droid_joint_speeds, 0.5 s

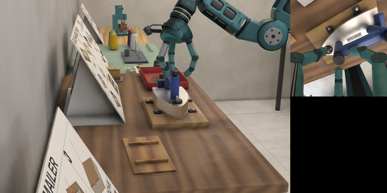R joints 1 19 106 28 -94 144, 511 45 150, 0 0 -100, -71 -71 0, 55, tips 0 -36 152, 31 18 152, -31 18 152. Torso joints 786. Base. Camera 491 1304 452, 9 -95 -29, -100 -9 0

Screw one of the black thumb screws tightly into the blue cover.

[0.08, 0.20, -0.34, 0.50, -0.54, -0.99, 0.89, 0.000, 0.031, 0.000, -0.030, -0.017, -0.002, 0.029, -0.017, -0.002, 0.000, 0.000, 0.000, 0.000]
